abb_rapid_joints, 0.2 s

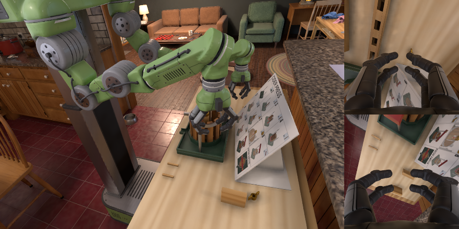R joints 0 15 87 14 115 154 85, 578 -200 273, 0 0 -100, 87 50 0, 34, tips 18 -25 131, 18 25 131, -18 24 130, -18 -25 130. L joints 10 33 21 53 51 -136 -119, 628 296 117, 0 0 -100, 94 33 0, 16, tips 18 17 146, 18 -15 146, -18 -15 146, -18 16 147. Torso joints 717. Base. Camera 658 -657 668, -34 74 -58, 93 35 -11
T_ROB_R: MoveAbsJ [0.4,14.9,86.6,13.6,115.3,153.6,84.9], vmax, fine, tool0;
T_ROB_R: g_MoveTo 34.4;
T_ROB_R: Set_thumb [18.4,-25.2,130.6];
T_ROB_R: Set_index [18.4,25.1,130.8];
T_ROB_R: Set_middle [-18.4,24.4,130.3];
T_ROB_R: Set_ring [-18.4,-25.0,130.4];
T_ROB_L: MoveAbsJ [10.2,33.1,21.3,53.0,51.2,-136.5,-119.4], vmax, fine, tool0;
T_ROB_L: g_MoveTo 16.4;
T_ROB_L: Set_thumb [18.2,17.0,146.3];
T_ROB_L: Set_index [18.4,-15.4,146.3];
T_ROB_L: Set_middle [-18.4,-15.5,146.4];
T_ROB_L: Set_ring [-18.4,15.8,146.5];
Set_torso [717.1];
Set_base [0.0,0.0,0.0];

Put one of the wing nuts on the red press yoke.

T_ROB_R: MoveAbsJ [0.3,14.2,87.6,13.6,115.1,153.9,84.7], vmax, fine, tool0;
T_ROB_R: g_MoveTo 34.3;
T_ROB_R: Set_index [18.4,25.2,130.7];
T_ROB_R: Set_middle [-18.4,24.6,130.4];
T_ROB_R: Set_ring [-18.4,-24.6,130.5];
T_ROB_L: MoveAbsJ [10.2,32.4,21.9,53.5,51.7,-137.1,-119.0], vmax, fine, tool0;
T_ROB_L: g_MoveTo 16.7;
T_ROB_L: Set_thumb [18.2,16.6,146.0];
T_ROB_L: Set_index [18.4,-16.1,146.3];
T_ROB_L: Set_middle [-18.4,-16.1,146.4];
T_ROB_L: Set_ring [-18.4,16.5,146.5];
Set_base [28.1,-5.9,-0.1];
